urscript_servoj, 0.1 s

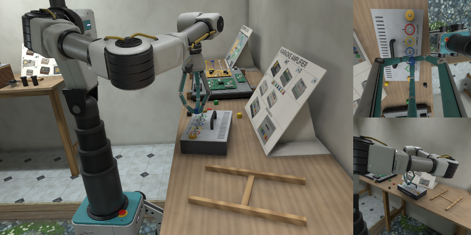R joints 79 37 -77 105 -99 98 103, 465 -72 108, 0 0 -100, -80 60 0, 16, tips 0 -14 199, 11 7 199, -13 8 199. Torso joints 337. Base. Camera 549 -999 471, -16 91 -38, 99 13 -9
servoj([1.3866, 0.6404, -1.3386, 1.8372, -1.7273, 1.7084, 1.8027])
rq_move(232)
set_thumb([0.000, -0.014, 0.199])
set_index([0.011, 0.007, 0.199])
set_middle([-0.013, 0.008, 0.199])
set_torso([0.337])
set_base([0.000, 0.000, 0.0000])

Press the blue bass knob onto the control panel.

servoj([1.3686, 0.6772, -1.3441, 1.8399, -1.7470, 1.6929, 1.8031])
rq_move(254)
set_thumb([0.000, -0.004, 0.195])
set_index([0.000, 0.000, 0.194])
set_middle([0.000, -0.001, 0.194])
set_base([0.000, 0.000, -0.0001])
